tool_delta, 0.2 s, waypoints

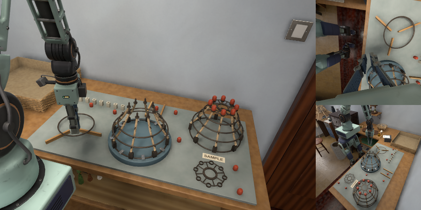R -245 525 589, 0 100 -1, -16 1 99, 14. Base. Camera 686, 5 57 82, 100 -8 0

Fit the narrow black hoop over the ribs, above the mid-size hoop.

R523548528499501500500 B500500500
